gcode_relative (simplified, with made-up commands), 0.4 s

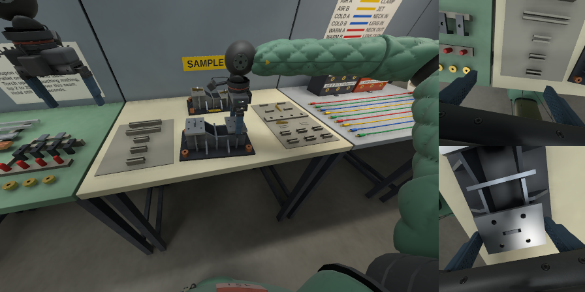R 596 -144 88, -1 -1 -100, 100 -5 -1, 100. L 572 312 213, 0 0 -100, -4 -100 0, 110. Camera 143 -12 389, 73 -12 -67, -16 -99 0

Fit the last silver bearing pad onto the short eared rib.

T1 G91 G1 X-0.4 Y0.9 Z-14.2 A0.0 B0.0 C0.0 S89.7
T2 G91 G1 X-0.3 Y0.0 Z0.2
